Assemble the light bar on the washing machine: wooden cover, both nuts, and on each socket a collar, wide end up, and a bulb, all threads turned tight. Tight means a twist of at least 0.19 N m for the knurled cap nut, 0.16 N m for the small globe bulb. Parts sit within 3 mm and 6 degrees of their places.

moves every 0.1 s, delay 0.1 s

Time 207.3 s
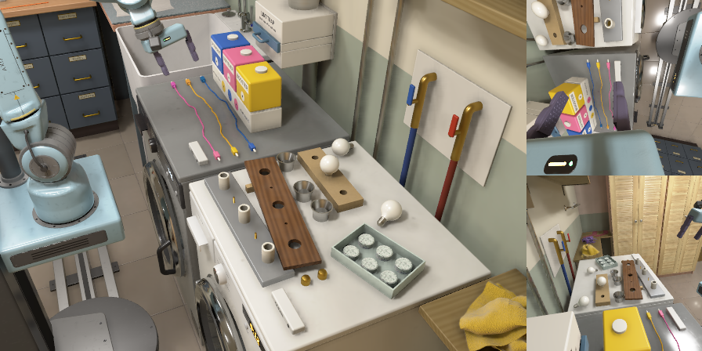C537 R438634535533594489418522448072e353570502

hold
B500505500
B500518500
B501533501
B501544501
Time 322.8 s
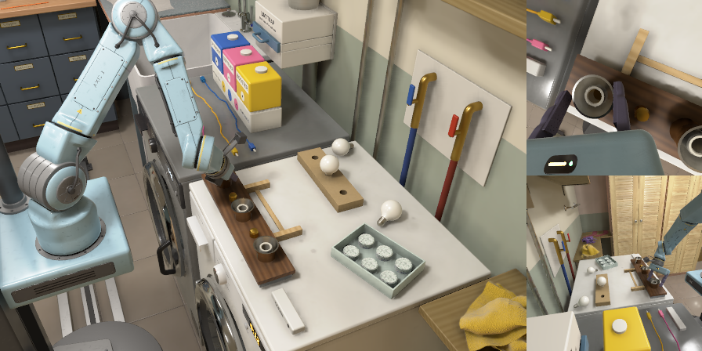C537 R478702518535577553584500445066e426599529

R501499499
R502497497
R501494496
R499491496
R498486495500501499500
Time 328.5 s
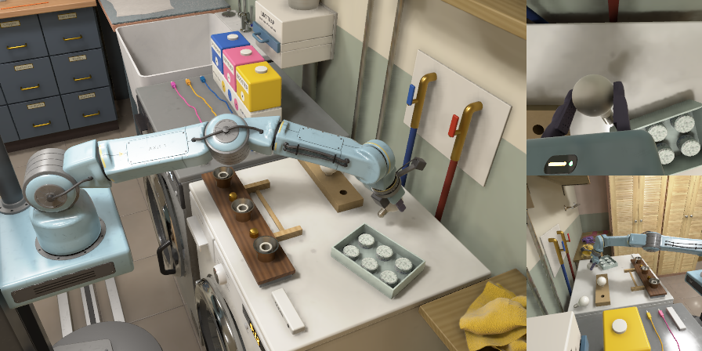C537 R583701489551583521555487417052e477655492

R482492491505500494500e489469517
R478493489507500493500
R474493487508501492500
R472493487508501492500
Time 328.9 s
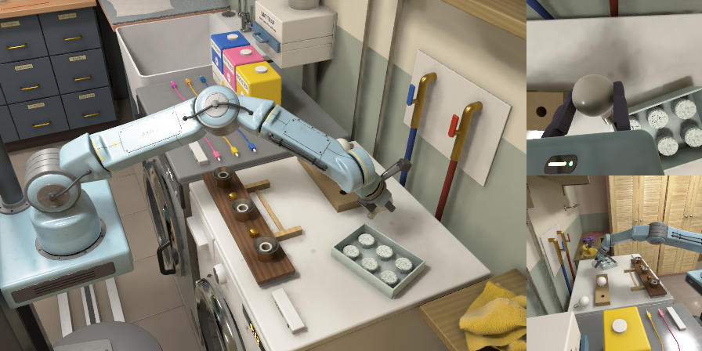C537 R575698485559575528553489416052e472640499

R468493484510500491500
R463491481512500489500e487465486
R458490479514499487500e488469481
R453489478516499485500e489472474
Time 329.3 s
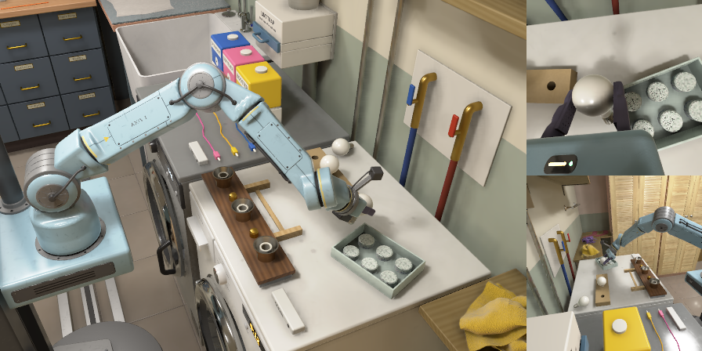C537 R560694477570560539551495414052e466624496

R452488475517499485500e492477467
R451487475517498485500e494483461
R451487475517497485500
R450487474518497484500
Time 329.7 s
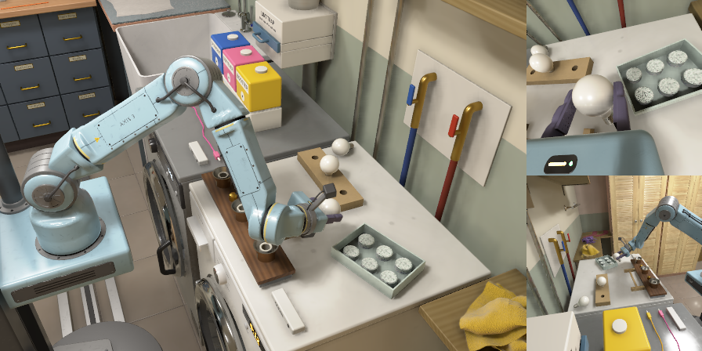C537 R539689467580532551553504415052e462614483

R451487475518497484500
R451487475518496485500
R452488476518496486500
R457489478516496487500
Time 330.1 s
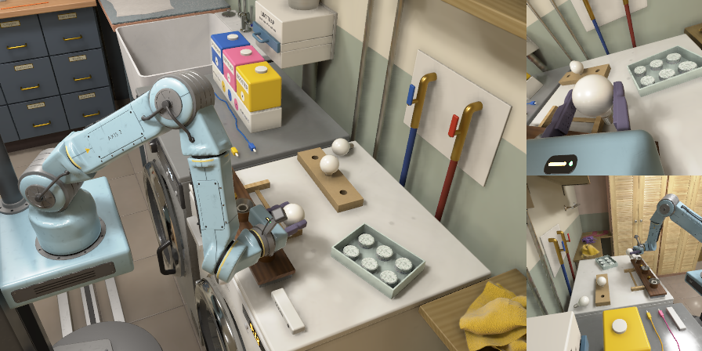C537 R518684456581500558558513420052e460611460

R467491483512496489500
R480494488508497493500
R491498494
hold
